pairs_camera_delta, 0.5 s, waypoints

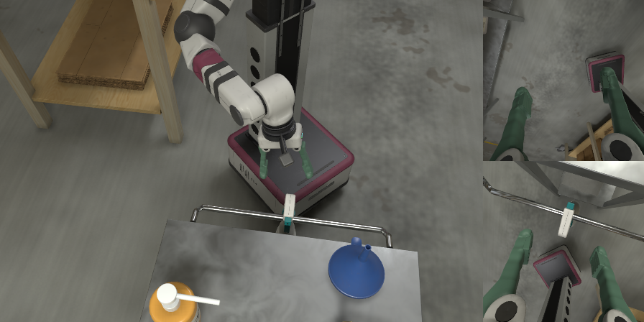R 98 21 1010, 18 70 69, -97 1 24, 85. L 804 -390 1061, 3 56 83, -81 50 -31, 100. Camera 1800, -3 -56 -83

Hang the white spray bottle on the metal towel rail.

done
